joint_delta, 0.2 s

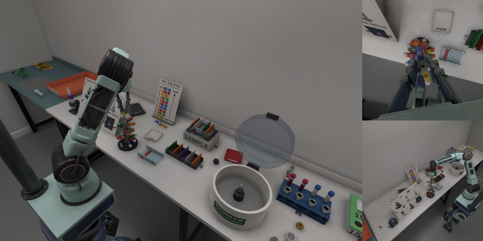R joints 21 35 69 98 -35 72 25, 450 224 1088, 0 0 -100, 51 -86 0, 28. Torso joints 389. Base. Camera -128 -575 1687, 66 47 -58, 59 -81 2

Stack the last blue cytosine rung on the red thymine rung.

R497500500506499495502491 B500500500
